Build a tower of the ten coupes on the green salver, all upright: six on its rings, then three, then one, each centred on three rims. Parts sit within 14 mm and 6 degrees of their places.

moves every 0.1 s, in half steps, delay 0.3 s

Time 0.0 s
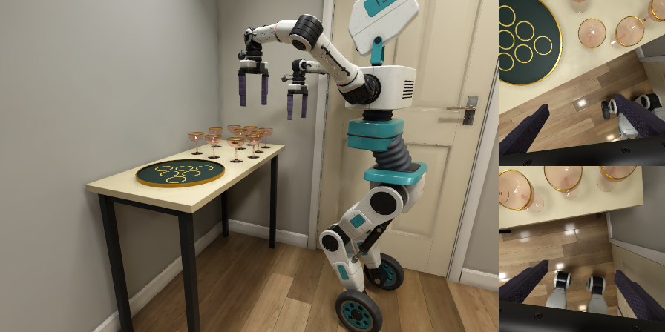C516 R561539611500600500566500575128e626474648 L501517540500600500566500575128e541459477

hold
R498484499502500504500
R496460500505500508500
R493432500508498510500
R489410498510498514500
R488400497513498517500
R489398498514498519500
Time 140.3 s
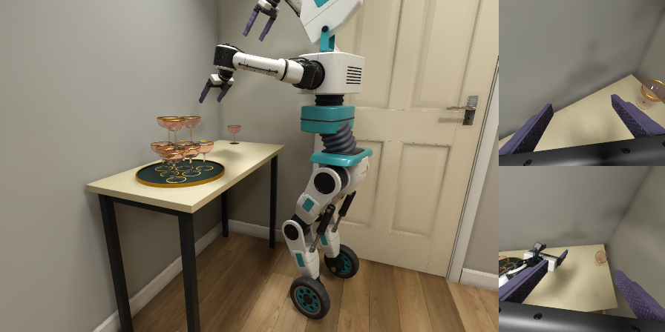C516 R501436630451580533560504580128e588423639 L443516635450568554573499569113e474472524

L540506604503514502500
L540512604503512502500
L540518601503512502500
L538524600502512501500e527514584
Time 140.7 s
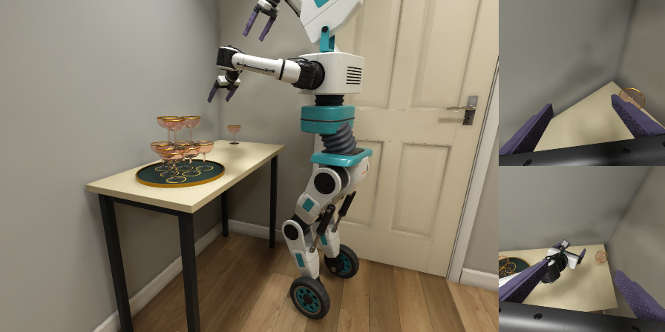C516 R501436630451580533560504580128e588423639 L452517658455567559579499561113e475471543

L538532597501510503500e533520585
L536546592502508504500e537528580
L533558585503508502500
L528572572502506501500
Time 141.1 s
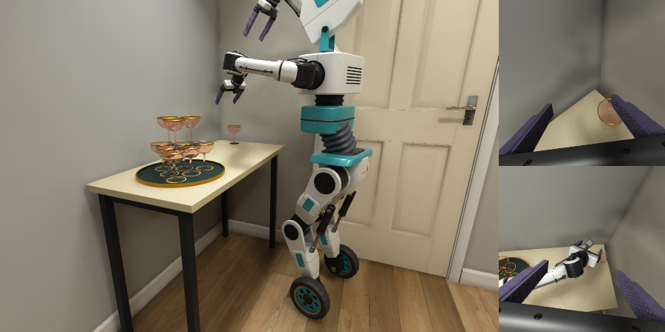C516 R501436630451580533560504580128e588423639 L460521678459566563584499555113e479474558

L520586558502504501500
L513592539502504501500
L508590521e522546521
L502570508
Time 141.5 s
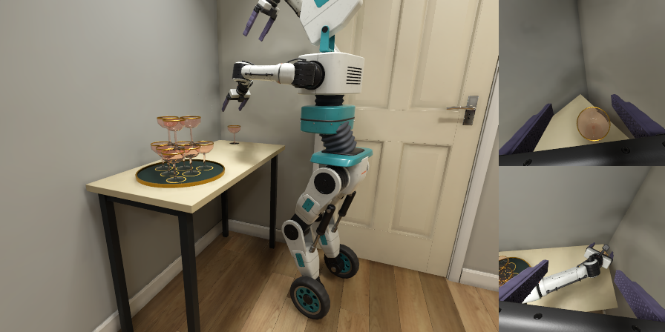C516 R501436630451580533560504580128e588423639 L468538697462565566587500550113e490485578

L499546502
L498524499
hold
hold
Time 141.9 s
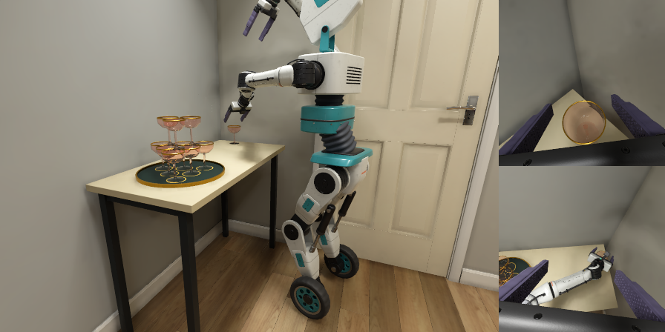C516 R501436630451580533560504580128e588423639 L469553700463565567587500549113e494493582

hold
L498530499
L496558500
L500558500
L500536500502500501500
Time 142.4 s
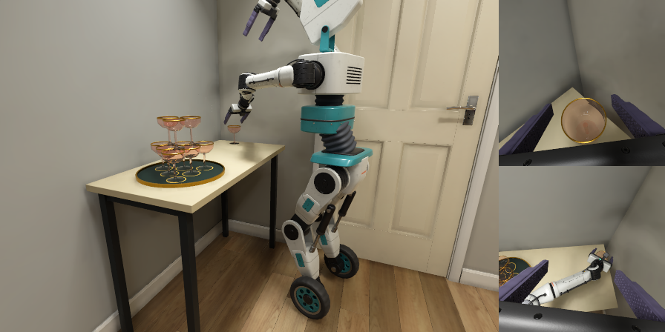C516 R501436630451580533560504580128e588423639 L469555700462564567587500549113e495495582

L500518500
hold
L500500500
hold
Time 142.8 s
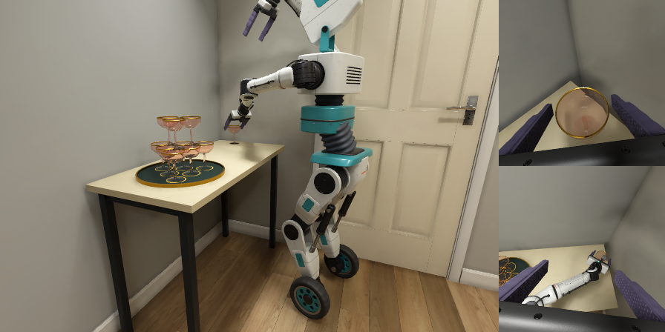C516 R501436630451580533560504580128e588423639 L469566700462564567587500549113e497501583

L498500499500500500472
hold
L500500500
hold
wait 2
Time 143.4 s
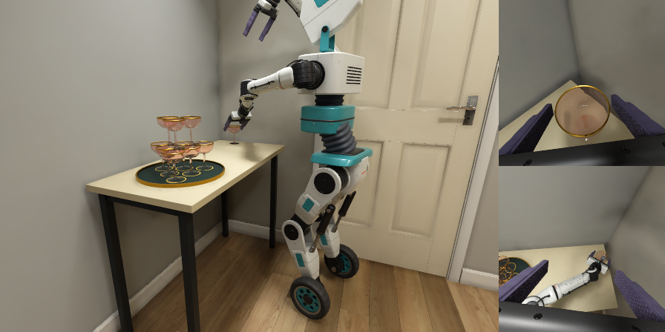C516 R501436630451580533560504580128e588423639 L469566700462564567587500549113e497501583

L500494500
L500472500
L498442499500500500495e485462490
L498414496e480444487
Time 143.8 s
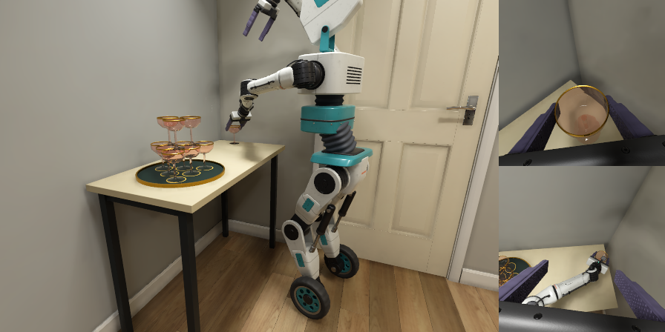C516 R501436630451580533560504580128e588423639 L469566700462564567587500549088e497501583

L498400492e477438483
L496394488
L495394482
L493396477500498500500
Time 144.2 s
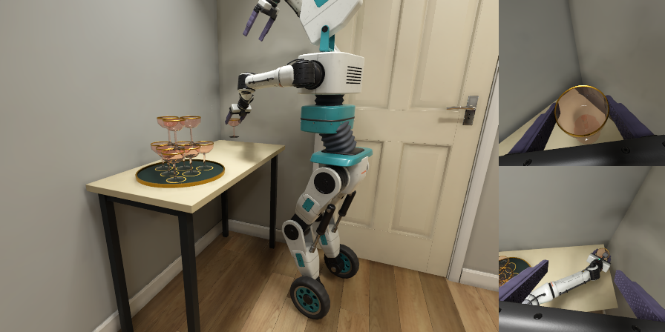C516 R501436630451580533560504580128e588423639 L468549699462564567587500549088e492490580

L491396470e482442469
L487400461500498500500e480444461
L485406450500496500500e478450453
L481414440e476454444
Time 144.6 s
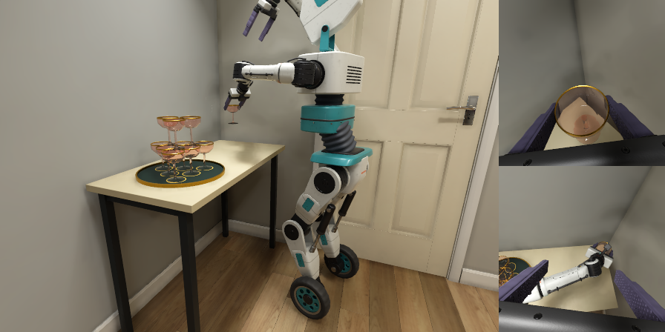C516 R501436630451580533560504580128e588423639 L467526694462564566587500550088e488478574

L477422431500494500500e476458437
L474432422500492500500e477462428
L472442413500492500500
L469454407500492500500
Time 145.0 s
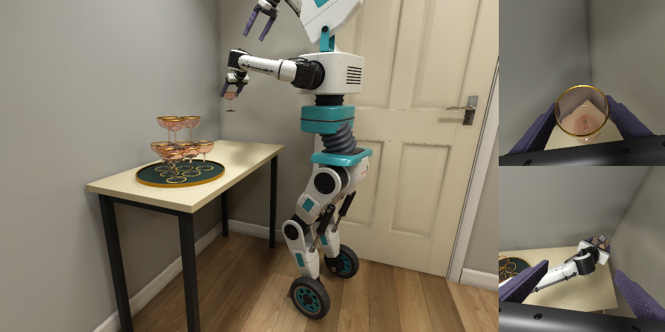C516 R501436630451580533560504580128e588423639 L463506681460564565585500552088e483468562

L470464402500492500500
L469476400498490499500
L467484396498490499500e489496410
L467492396500490500500e493500407
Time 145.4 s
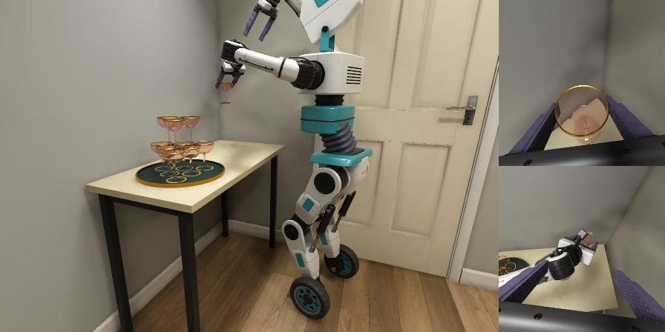C516 R501436630451580533560504580128e588423639 L457496664456564563582500557088e479463549

L467498396501488498500e497508408
L465502395498488499500e502514411
L465502395498488499500e506518412
L465502395500488500500e511522412
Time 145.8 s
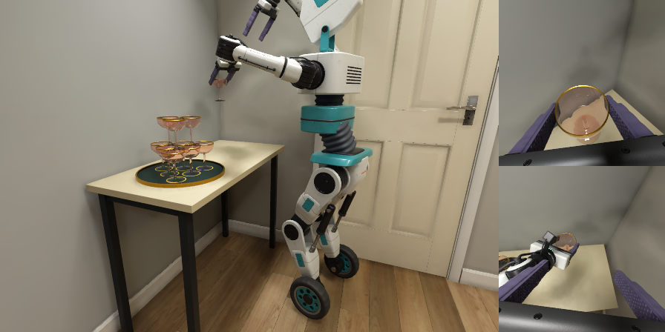C516 R501436630451580533560504580128e588423639 L451493641452564560578500562088e476463529

L468500394500488500500e516524415
L468500394498488499500e521524419
L467500396498488499500e525526423
L467500396500488500500e531526425
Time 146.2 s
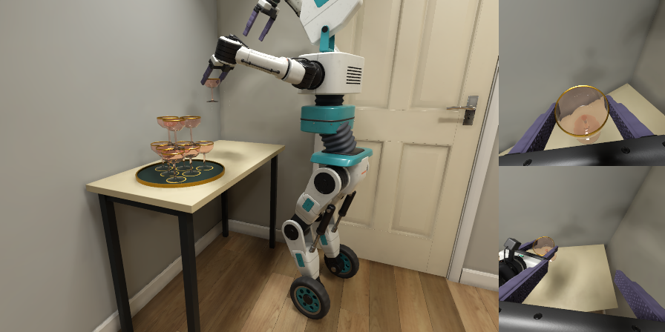C516 R501436630451580533560504580128e588423639 L443493617447564556572500569088e477467509

L468500397500488500500
L470500395500490500500
L470500395500490500500
L467500396500488500500
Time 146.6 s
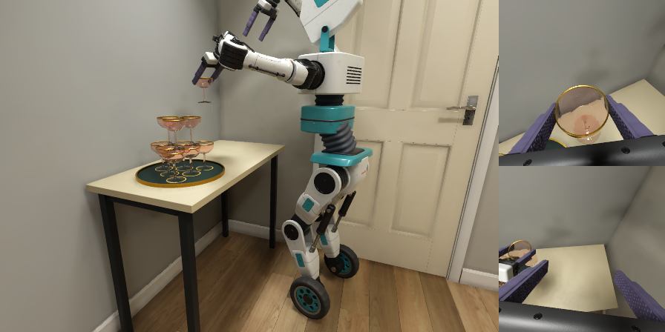C516 R501436630451580533560504580128e588423639 L436493594442564551566500575088e483473491

L467500396498490499500
L470500395498490499500
L470500395499490502500
L468500397499490502500
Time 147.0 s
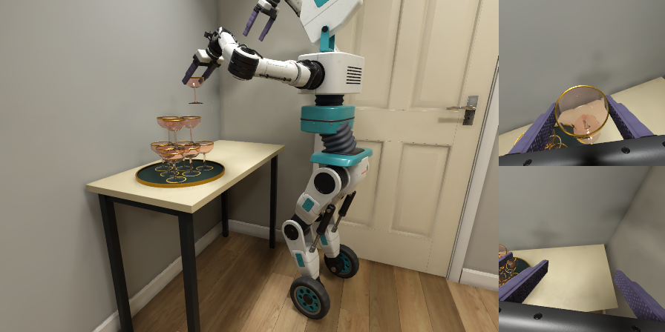C516 R501436630451580533560504580128e588423639 L428493568439564546559500580088e494483474

L468502397500492500500
L471502403500494500500e533528478
L476504416500494500500e523526486
L483510442
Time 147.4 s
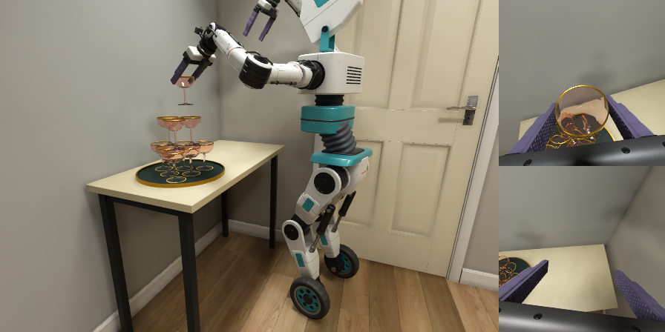C516 R501436630451580533560504580128e588423639 L422493548436564542554500584088e501488468

L492518471500496500500
L496514491
hold
hold
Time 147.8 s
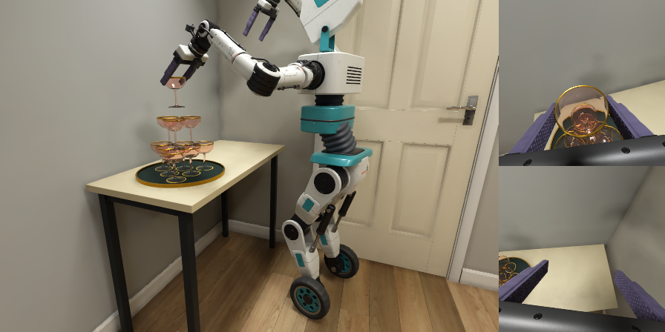C516 R501436630451580533560504580128e588423639 L417496532434564540551500586088e508494463

hold
L503516502
L506534502
L503538499
L500530500
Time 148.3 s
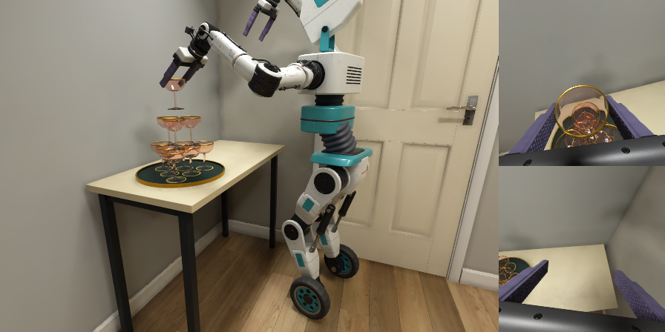C516 R501436630451580533560504580128e588423639 L417497531434564539551500586088e508494463

L502520501
L502510501
L500504500
hold
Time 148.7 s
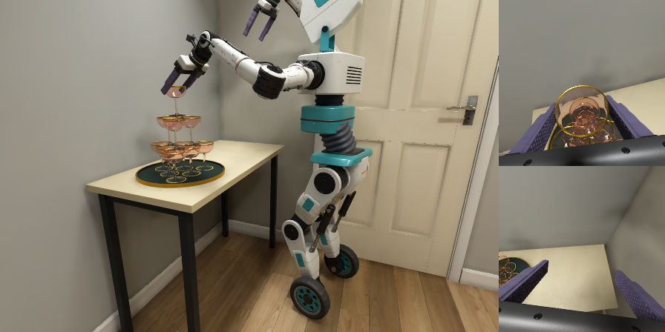C516 R501436630451580533560504580128e588423639 L417504532434564539551500586088e512496461

hold
L501500498500500500524
hold
hold
hold
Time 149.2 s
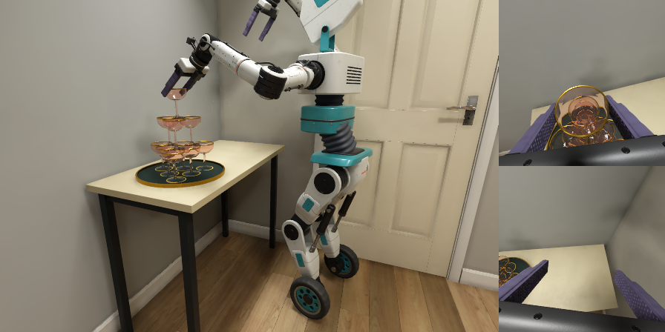C516 R501436630451580533560504580128e588423639 L417505532434564539551500586088e512496461

hold
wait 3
L500472500
L502444504
L521434518
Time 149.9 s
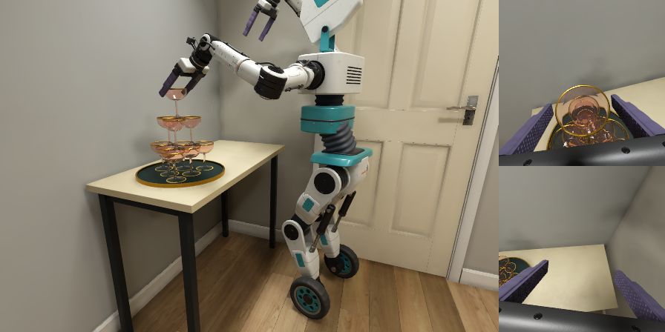C516 R501436630451580533560504580128e588423639 L418505532434564539551500586112e512496461

L543438537
L564458552
L576482563
L582496569e481496514
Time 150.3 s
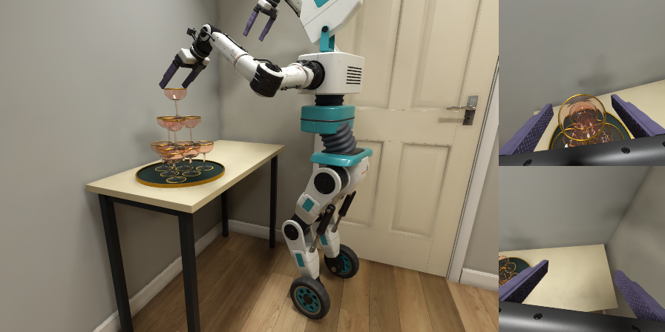C516 R501436630451580533560504580128e588423639 L421494534434564539551500586112e508493463

L582500569e476490515
L577500566
L569502558
L551500542
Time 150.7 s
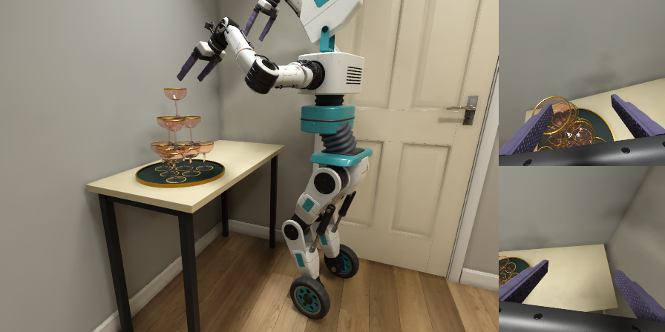C516 R501436630451580533560504580128e588424639 L438490548433564539551500586112e504491466

L532502528
L516502515
hold
hold
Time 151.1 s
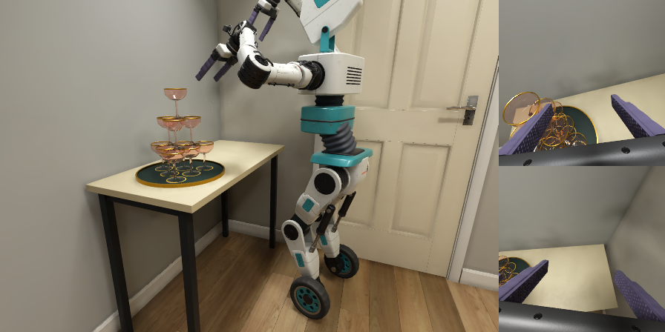C516 R501436630451580533560504580128e588424639 L450490558433564539551500586112e500487469

hold
hold
hold
hold
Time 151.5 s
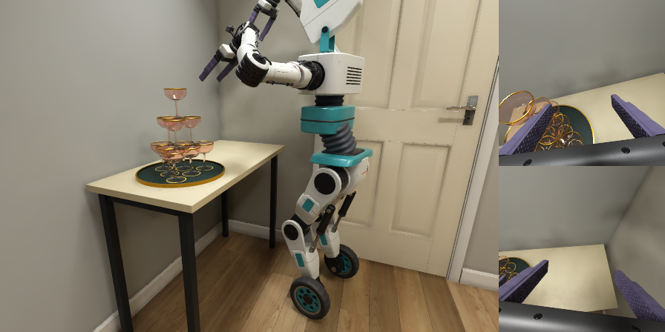C516 R501436630451580533560504580128e588424639 L452490560434564539551500586112e499486470

hold
hold
hold
hold
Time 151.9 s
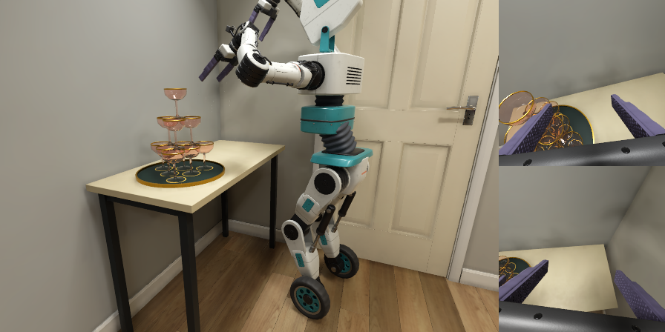C516 R501436630451580533560504580128e588424639 L452490560434564539551500586112e499486470

hold
hold
hold
hold
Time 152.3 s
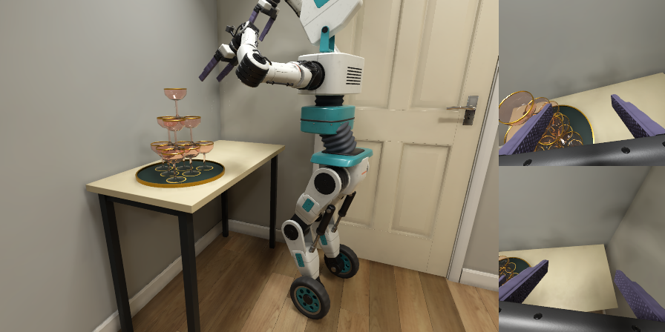C516 R501436630451580533560504580128e588424639 L452490560434564539551500586112e499486470

done
